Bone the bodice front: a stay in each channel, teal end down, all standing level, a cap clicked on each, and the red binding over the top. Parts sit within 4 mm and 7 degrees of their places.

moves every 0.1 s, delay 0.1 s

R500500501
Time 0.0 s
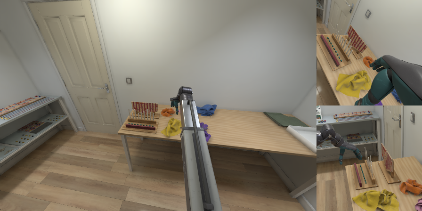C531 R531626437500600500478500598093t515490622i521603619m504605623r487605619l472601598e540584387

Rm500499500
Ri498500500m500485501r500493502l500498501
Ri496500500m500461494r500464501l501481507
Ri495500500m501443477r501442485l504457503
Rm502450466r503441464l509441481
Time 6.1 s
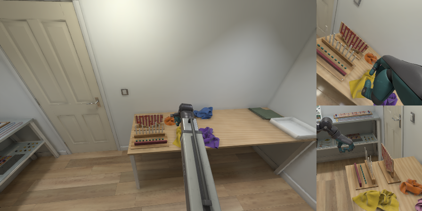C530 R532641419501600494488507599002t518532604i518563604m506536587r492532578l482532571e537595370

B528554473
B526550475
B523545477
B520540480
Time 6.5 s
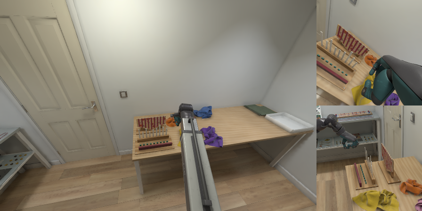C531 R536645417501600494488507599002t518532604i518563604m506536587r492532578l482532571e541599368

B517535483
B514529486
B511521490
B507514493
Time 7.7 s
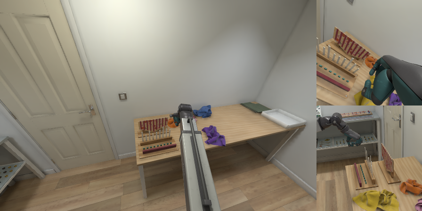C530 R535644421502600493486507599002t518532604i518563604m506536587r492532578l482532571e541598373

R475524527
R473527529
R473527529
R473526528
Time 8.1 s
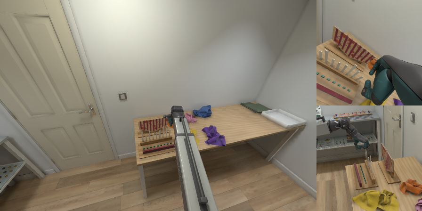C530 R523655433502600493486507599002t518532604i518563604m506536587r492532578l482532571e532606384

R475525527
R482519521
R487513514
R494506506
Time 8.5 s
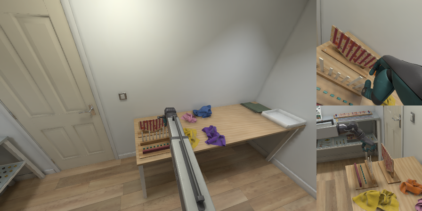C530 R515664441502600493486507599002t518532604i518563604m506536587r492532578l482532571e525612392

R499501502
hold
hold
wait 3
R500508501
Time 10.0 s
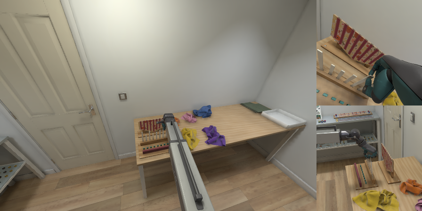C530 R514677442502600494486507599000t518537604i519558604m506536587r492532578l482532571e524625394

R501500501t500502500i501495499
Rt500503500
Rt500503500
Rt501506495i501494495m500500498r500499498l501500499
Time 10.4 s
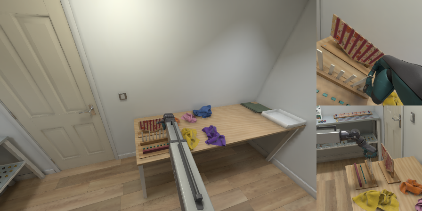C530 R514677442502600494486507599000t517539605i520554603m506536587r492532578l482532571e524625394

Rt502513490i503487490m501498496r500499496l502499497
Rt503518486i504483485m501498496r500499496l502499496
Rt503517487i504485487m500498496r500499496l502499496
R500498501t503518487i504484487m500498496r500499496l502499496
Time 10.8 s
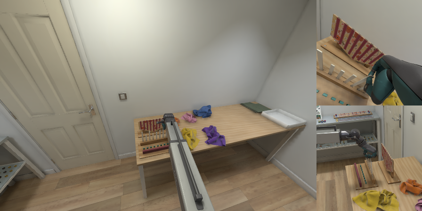C530 R514677442502600494486507599000t518541603i520552602m507534583r492530575l483531567e524625394

R500488501m500499496r500499496l501499496
R500476500m500499496r500499496l501499496
R500463500i504484486m500499496r500499496l501500497
R499454502t503518486m500499496r500499496l501500498
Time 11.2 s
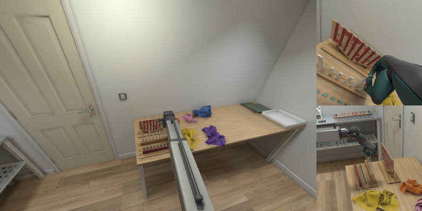C530 R514667442502600494486507599000t518541603i520552602m507533577r492529570l484529561e524616394

R497450507500499500500m500499496r500499496l501501498
R494450513m500499496r500499496l500501498
R490454519500500500500
R486456524m500500497r500500497l500501499
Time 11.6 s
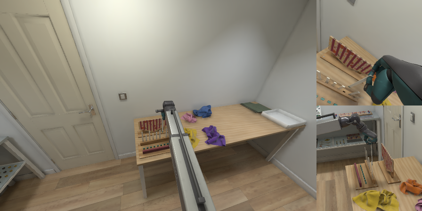C530 R511648446502600494485506599000t518541603i520552602m507532573r492528567l483530558e522602397

R485457526
R484458527
R479466529m500501499r500501498
R473473532
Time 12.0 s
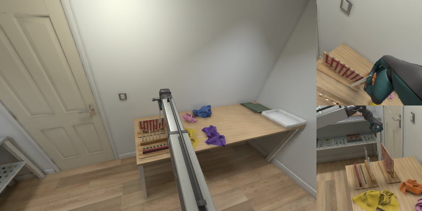C530 R503628459502600494485507599000t518541603i520552602m507532570r492528565l483531557e514582412

R469484532
R467495530
R475507521
R486512511
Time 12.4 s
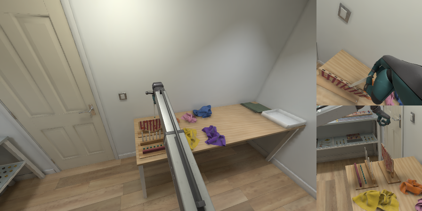C530 R489625471502600493485507599000t518541603i520552602m507533570r492529565l483531557e502579424

R496508504
hold
R501501500
hold
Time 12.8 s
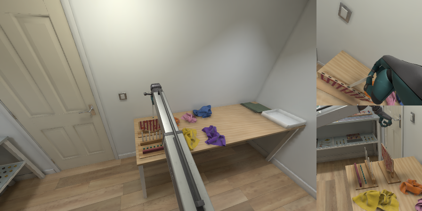C530 R488627472502600494485506599000t518541603i520552602m507533570r492529565l483531557e501581425

R501500500
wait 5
R501500500
hold
hold
hold
R501502501
R502504501
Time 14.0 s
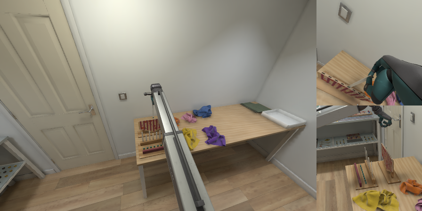C530 R488627472502600494485506599000t518541603i520552602m507533570r492529565l483531557e501581424

R502505501
R501506501
R501506501
R501505501
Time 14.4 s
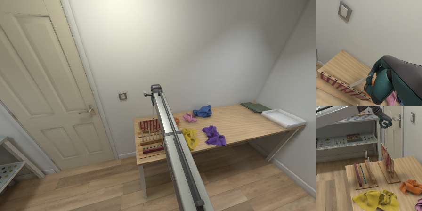C530 R489630472502600494485506599000t518541603i520552602m507533570r492529565l483531557e501583425

R501505501
R501505500
R501505500
hold
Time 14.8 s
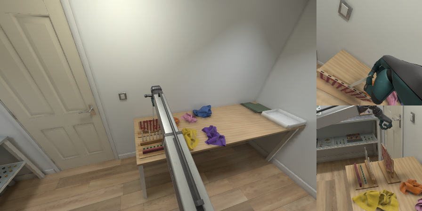C530 R489632472502600494485506599000t518541603i520552602m507533570r492529565l483531557e502585425

hold
R500500500
hold
R501501500
R501510501
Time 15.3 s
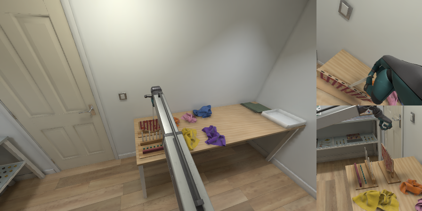C530 R489633472502600494485506599000t518541603i520552602m507533570r492529565l483531557e502586424

R500523501
R500536501
R500546500
R501551500
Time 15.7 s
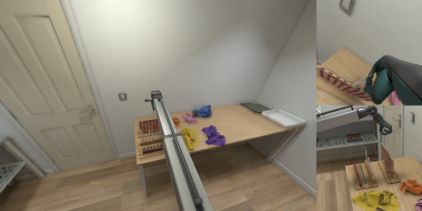C530 R488648473502600494485506599000t518541603i520552602m507533570r492529565l483531557e501599424

R501551500
R500546500
R500539500t502516488i503486489r499500498
R501529500t501507496i501494496r500500499
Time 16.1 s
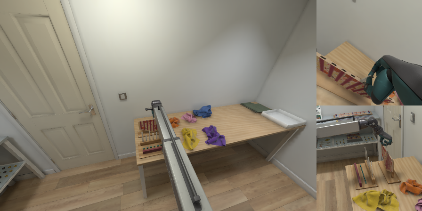C530 R488668472502600494485506599000t518541603i520552602m507533570r492529565l483531557e501617424

R500519500t500499500i500501500r501500500
R500510500r501500500
Rt500499500r499500500
Rt501499500i499500500r499500500
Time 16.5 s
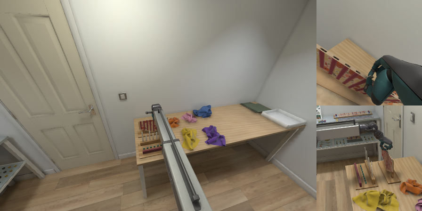C530 R488674472502600494485506599000t517539604i520554603m507533570r493529565l483531557e501622424

Rt500498500i499502500
Rt500494499i499507501m500500503r500500502l500500502
Rt500490500i498511502m500500507r499501507l500499505
Rt500493501i499508502m500502511r499501505l499501509
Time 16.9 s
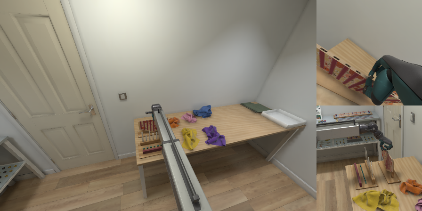C530 R488674472502600494485506599000t518533603i519561604m507533573r492529568l483531560e501622424

Rt500498501i500503501m500502507l499501506
R501492500t500502500m500501504r500501503l500501503
R501482500m499501503r500501503l500501502
R499476491m499502506r500501503l500501502
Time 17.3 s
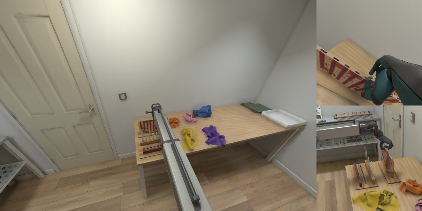C530 R488670472502600494485506599003t518531604i519564605m507534581r492530573l482532565e502618424

R497475477m500501503r500501503l500501502
R495483465m500501503r500501504l501500504
R493495457m500501502
R492504454l500500503
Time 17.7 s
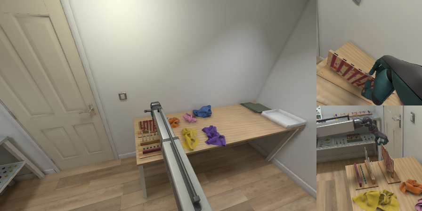C530 R486663458502600494485506599003t518532604i519564605m506536586r492532578l482532569e500612410

R492508455
R493510457
R493511459
R494509467
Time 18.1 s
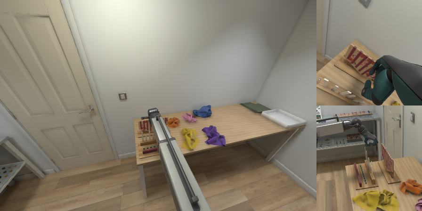C530 R483666441502600495485506599003t518532604i519564605m506536586r492532578l482532570e498615395

R496506478
R498504488
hold
hold
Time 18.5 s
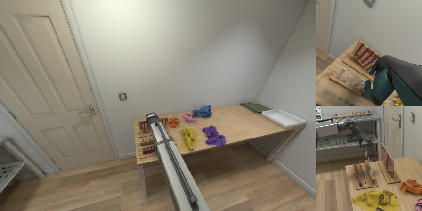C530 R481669432502600494485506599003t518532604i519564605m506536586r492532578l482532570e497618384

hold
hold
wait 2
R501507501
R500515501
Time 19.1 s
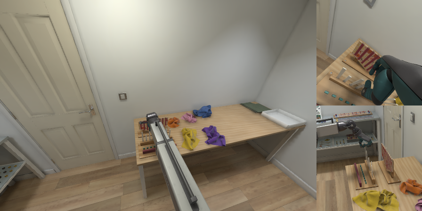C530 R481669432502600494485506599003t518532604i519564605m506536586r492532578l482532570e497618384

R500521501500501500500
R500523501t500501500i500498500
R500520501t500505500i500495499
R500515501
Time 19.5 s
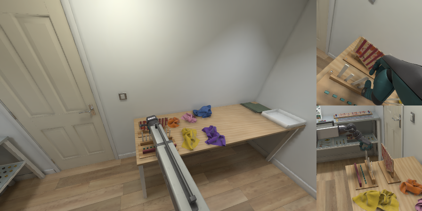C530 R481677432502600494486506599003t518532604i519563605m506536586r492532578l482532570e497625384

R501507501i501495499
Rt500502500i501495499
Ri501495499
Rt500502500i500496499
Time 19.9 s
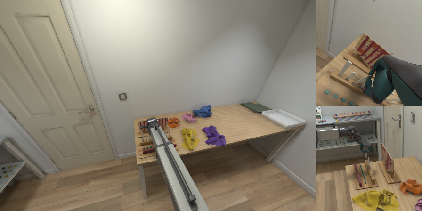C530 R481681432502600494486506599000t518537604i520556603m506536586r492532578l482532570e497628385

Rt500503500
Rt500504500
Rt501503498i501496498r500499499l501500500
Rt502510493i503489492m500499496r500499496l501500497
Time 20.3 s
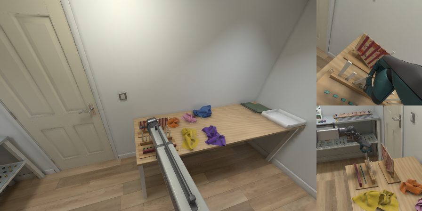C530 R481681432502600494486506599000t517539604i519554603m506536586r492532578l482532570e497628385

Rt502516487i504484486m500498496l502499496
Rt502517486i504484486m500498496r500499496l502499496
R500498500t502518486i504484486m500498496r500499496l502499496
R500487500t503518487m500498496r500499496l501499496
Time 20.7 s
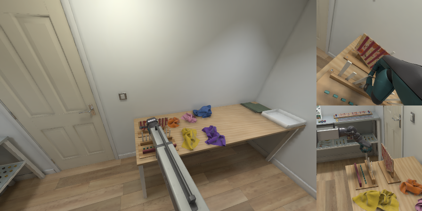C530 R481681432502600494486506599000t518540603i520552602m506534582r492530575l483531566e497628384

R501474501m500499496r500499496l501499496
R501460502m500499496r500499496l501499496
R501450503m500499496r500499496
R502449510m500499496r500499496l500500498
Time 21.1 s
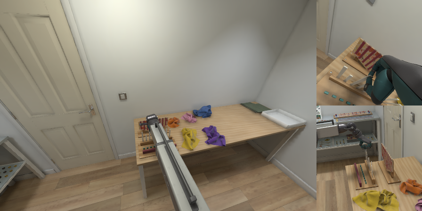C530 R481670432502600494486506599000t518541603i520552602m507533578r492529571l484530561e497619385

R504451519m500499496r500499496
R505453527
R505456533m500500497r500500496l500501499
R505458535
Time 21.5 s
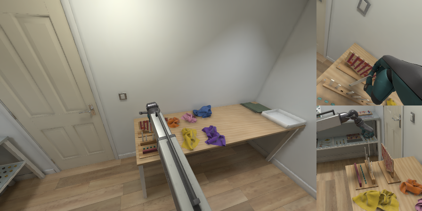C530 R482648440502600494486506599000t518541603i520552602m507532573r492528567l483530559e497600392

R507460536
R514468540
R520476544
R524488544
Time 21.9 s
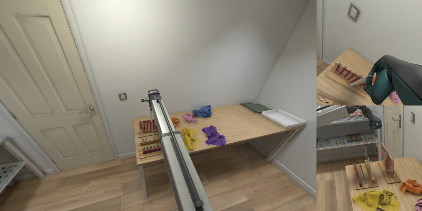C530 R486631456502600494486507599000t518541603i520552602m507532571r492528565l483530557e500584409

R526497541
R521507529
R512512516
R505509507
